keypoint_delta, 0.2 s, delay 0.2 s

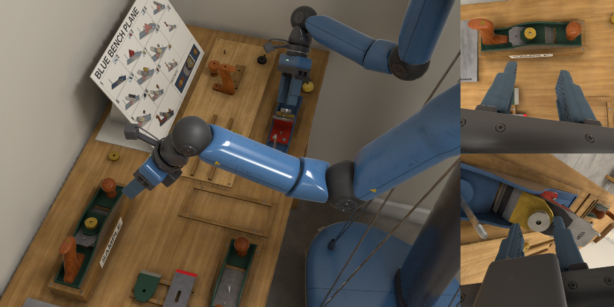R 157 1192 1090, -19 71 -67, 45 -54 -71, 39. L -201 1016 690, -57 82 8, 43 21 88, 50. Base. Camera 1269, 0 80 60, 100 0 0

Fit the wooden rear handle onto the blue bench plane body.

R462441526463505537524557549 L500500500 B500500500
